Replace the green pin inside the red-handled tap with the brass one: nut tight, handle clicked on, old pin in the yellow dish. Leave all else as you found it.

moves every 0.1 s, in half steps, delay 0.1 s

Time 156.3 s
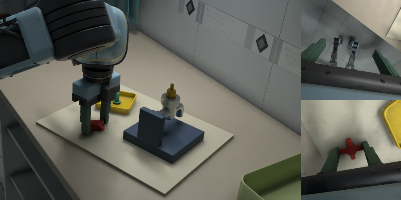C529 R480647480500600500559500581051e478558411 L401581520500600500581500442110e335553550

R500500500500500500490
R500500500500500500490
R500500500500500500490
hold
hold
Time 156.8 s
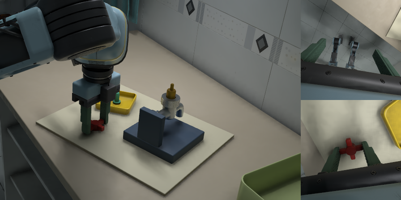C529 R480647480500600500559500581051e478558411 L401581520500600500581500442110e335553550

hold
hold
R500488500
R502472501
R504446500
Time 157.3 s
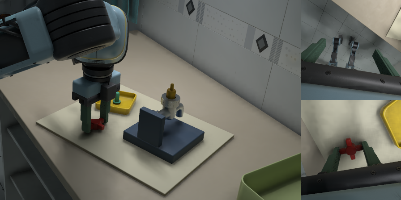C529 R480645480500600500559500581051e478558411 L401581520500600500581500442110e335553550

R509424500
R521408499
R538402496
R554408495
R567416495
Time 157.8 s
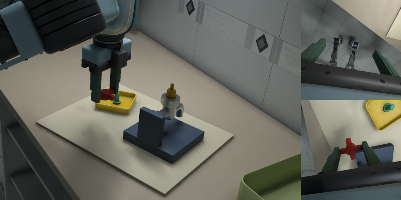C529 R486623480500600500559500581051e475552405 L401581520500600500581500442110e335553550

R580430492
R588440492
R597456492
R600470491
R589494490
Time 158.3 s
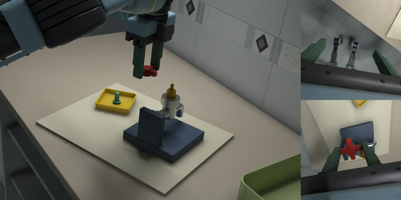C529 R510606477499600500559500581051e474551408 L401581520500600500581500442110e335553550

R571512492499498497500
R542512496
R515504501
hold
hold
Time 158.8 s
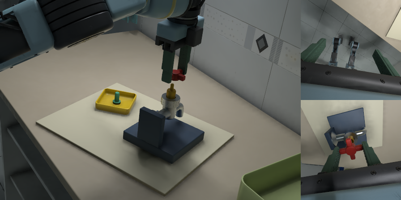C529 R522607476500600500558500581051e476554414 L401581520500600500581500442110e335553550

R498512499
R498522499
R498524499
R499518502
R500516500
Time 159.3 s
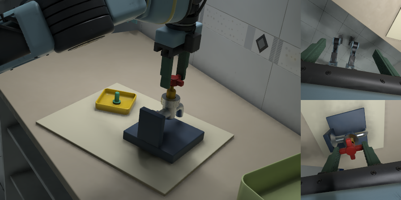C529 R522611476500600500558500581051e477555413 L401581520500600500581500442110e335553550

R500516500
R500520500
R500522500
R500530500
R502536501
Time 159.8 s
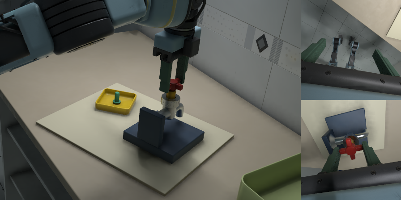C529 R522613476501600501558499581051e477556413 L400581519500600500581500442110e335553550

R503538499
R503534499
R502518501
R502502501
R502498501
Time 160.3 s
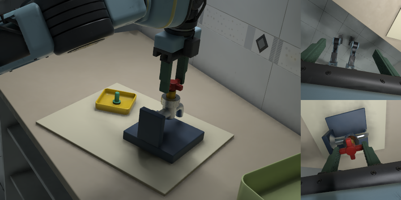C529 R522613476500600500558500581051e478557413 L401581520500600500581500442110e335553550

hold
hold
hold
R502498501500500500519
hold
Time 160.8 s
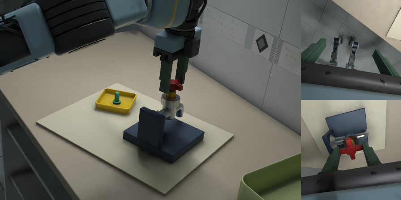C529 R522613476500600500558500581051e477556413 L401581520500600500581500442110e335553550

R500498500
hold
R500496500
R500476500
R500452500500500500520
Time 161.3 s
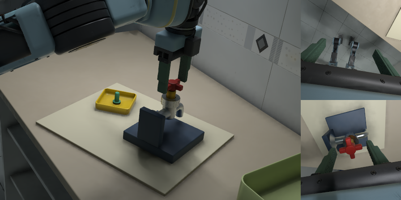C529 R522612476500600500558500581070e477556413 L401581520500600500581500442110e335553550

R498438490
R496436476
R498440454
R496448440
R496458445
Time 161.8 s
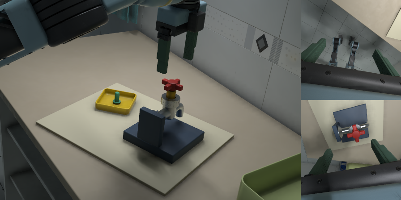C529 R521596469500600500558500581090e475552410 L401581520500600500581500442110e335553550

R498468459
R499484479
R499496493
hold
hold
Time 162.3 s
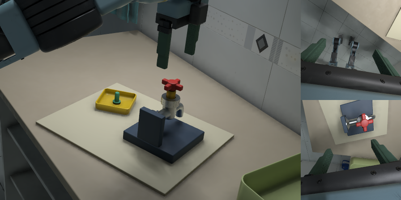C529 R521590462500600500558500581090e473550403 L401581520500600500581500442110e335553550

hold
hold
hold
hold
hold
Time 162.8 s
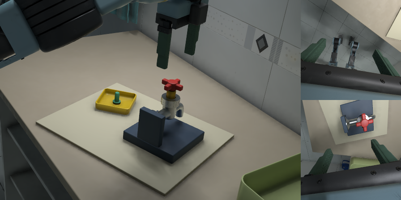C529 R521591462500600500558500581090e473550403 L401581520500600500581500442110e335553550

hold
hold
hold
hold
hold
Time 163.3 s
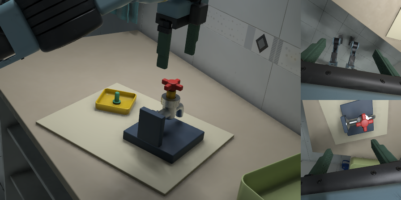C529 R521591462500600500558500581090e473550403 L401581520500600500581500442110e335553550

hold
hold
hold
hold
hold
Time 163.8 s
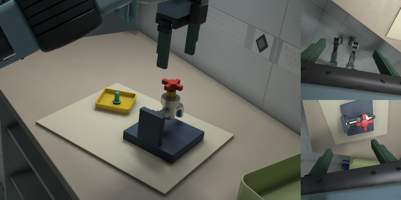C529 R521591462500600500558500581090e473550403 L401581520500600500581500442110e335553550

done
